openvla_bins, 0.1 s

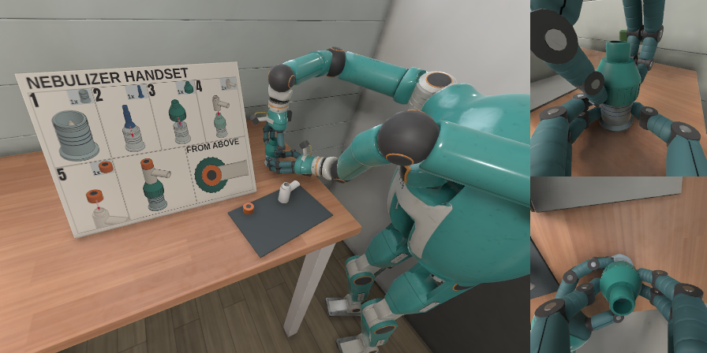R 29 -93 817, -6 74 67, -34 -64 68, 42, tips 0 -28 145, 12 31 146, -12 30 146. L 35 -63 841, -83 -19 53, 54 -51 66, 35, tips 0 23 143, 12 -29 148, -12 -29 148. Base. Camera 520, 7 -76 -65

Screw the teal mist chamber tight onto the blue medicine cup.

128 128 128 128 129 129 79 128 120 130 128 134 129 128 134 129 128 128 128 128 128 128 40 128 128 128 128 128 128 128 128 128 128 128 128
